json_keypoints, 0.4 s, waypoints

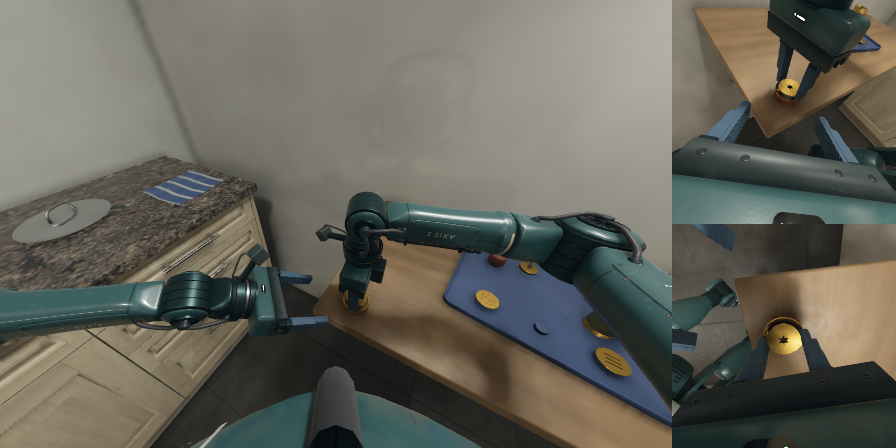R 393 -46 34, -1 1 -100, 93 -36 -1, 45. L 367 46 60, 31 -81 -50, -93 -36 0, 90. Base. Camera 115 0 454, 78 0 -63, 0 -100 0
{"right": {"points": [394.4, -46.4, 154.4, 362.8, -33.8, 34.8, 423.3, -57.3, 34.0]}, "left": {"points": [329.4, 143.3, 120.2, 315.4, 26.7, 60.0, 418.0, 66.2, 59.9]}, "base": [0.0, 0.0, 0.000]}

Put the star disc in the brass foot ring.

{"right": {"points": [394.4, -46.5, 151.6, 355.9, -31.1, 32.1, 430.3, -60.1, 31.1]}, "base": [-0.1, 0.0, 0.000]}
